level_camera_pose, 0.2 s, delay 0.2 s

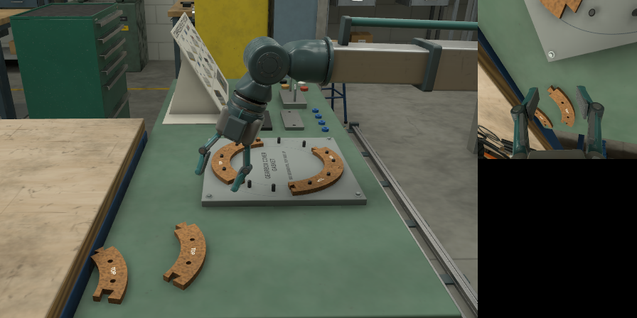R -37 386 769, -36 93 -4, 90 34 -27, 60. Base. Camera 473, 0 42 91, 100 0 0
R491596442464593496590534473060 B500500500

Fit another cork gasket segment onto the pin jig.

R487599415464593491593536495060
